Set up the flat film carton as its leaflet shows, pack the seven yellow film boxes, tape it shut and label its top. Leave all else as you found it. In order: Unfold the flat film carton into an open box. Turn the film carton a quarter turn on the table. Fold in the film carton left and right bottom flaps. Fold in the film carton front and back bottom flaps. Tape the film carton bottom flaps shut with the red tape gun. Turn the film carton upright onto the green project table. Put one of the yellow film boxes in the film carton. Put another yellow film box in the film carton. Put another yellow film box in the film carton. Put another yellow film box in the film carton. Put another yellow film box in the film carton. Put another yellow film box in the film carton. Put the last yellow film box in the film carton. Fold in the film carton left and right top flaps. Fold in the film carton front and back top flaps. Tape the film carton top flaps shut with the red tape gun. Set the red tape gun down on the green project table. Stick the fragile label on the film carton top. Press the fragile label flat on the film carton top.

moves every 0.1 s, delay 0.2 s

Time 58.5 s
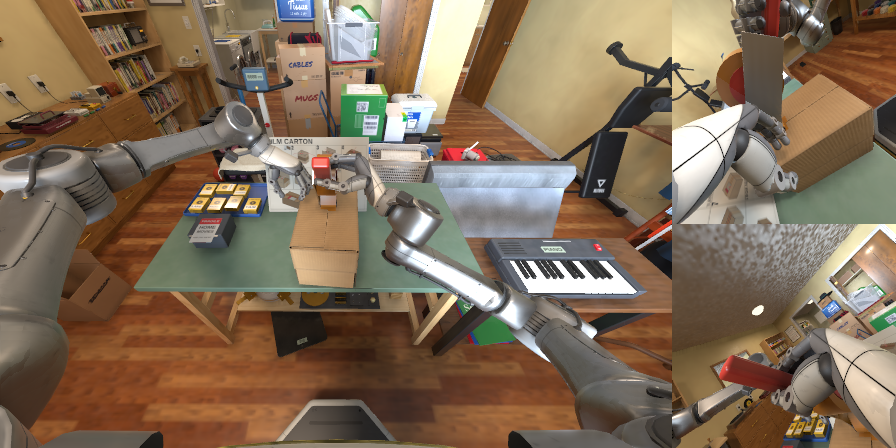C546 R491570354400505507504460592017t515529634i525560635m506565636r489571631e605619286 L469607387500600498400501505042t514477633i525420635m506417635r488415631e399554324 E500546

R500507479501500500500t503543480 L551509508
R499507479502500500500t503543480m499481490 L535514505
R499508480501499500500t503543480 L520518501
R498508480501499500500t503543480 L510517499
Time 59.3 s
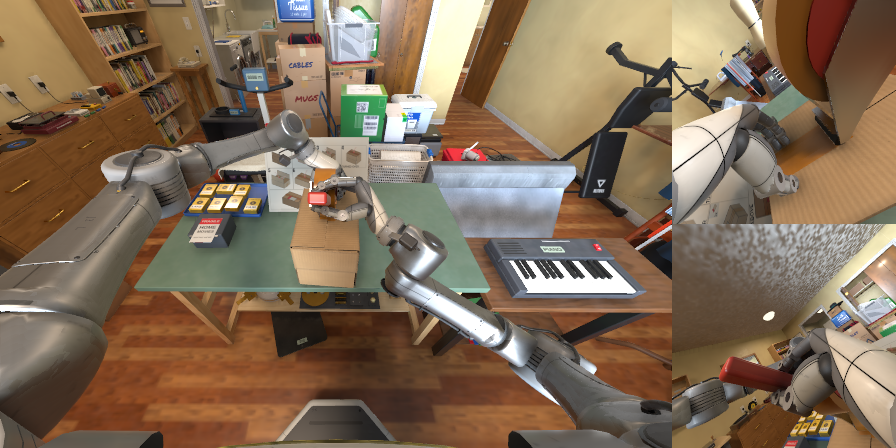C546 R490574338400505507504450586017t515529634i524560634m507565635r489572630e603629272 L493614394500600500400500504049t513482634i525417635m506417635r488415631e417559331 E500546

R500505491499500500500t503544480i498487495
R500503496t503544480 Lm500498501
R500502499t503544480
Rt503543480m498481490 Li500498501
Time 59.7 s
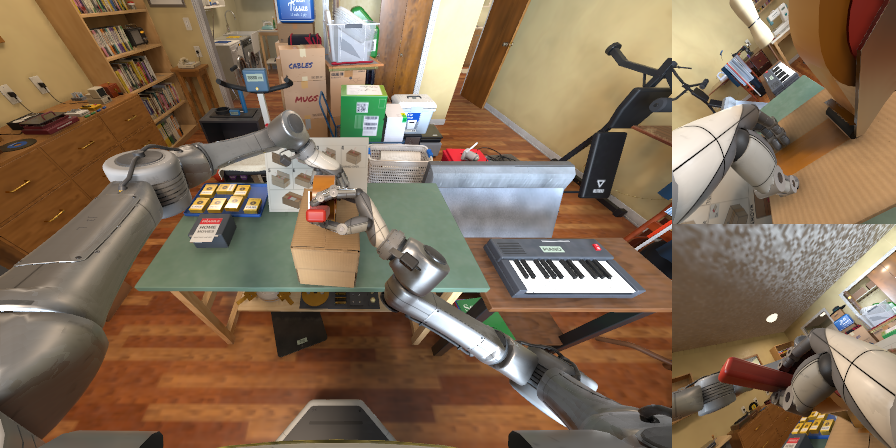C546 R490576333400505508504447585017t515529634i525560635m508566635r489572631e602631268 L494614394500600500400500504049t513482634i525417635m506417635r488415631e418559332 E500546

Rt503543480
R500505495499500500500t503544480i498488495 Lm500498501
R500510483503500500500t503544480 Li501498501m500498501
R499515470506500499500t503544480
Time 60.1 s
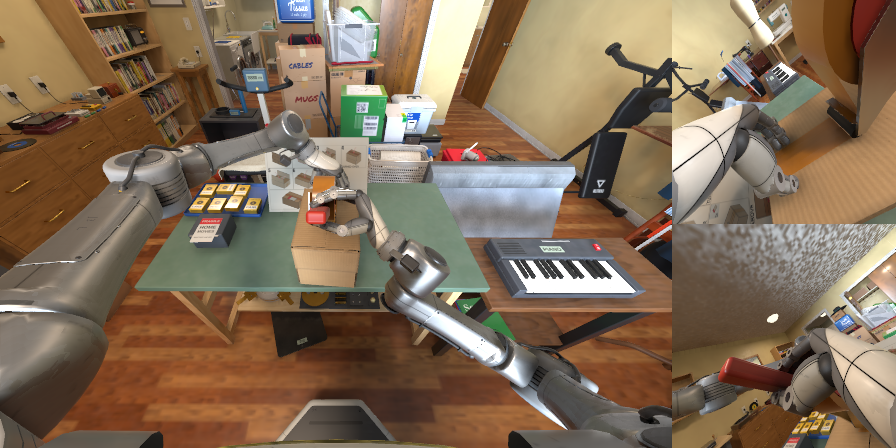C546 R490576332400505507504447585017t515529634i525559635m508566635r489572631e602632267 L494614394500600500400500504049t513482634i525417636m507417635r488415631e418559331 E500546

R499520460509500499500t503544480
R499525456512500500500t503544480 Li500498500m500498500
R499528456513500500500t503544480i497489495m498480490
R498531460514499499500t503544480e472514429 Lt500501500
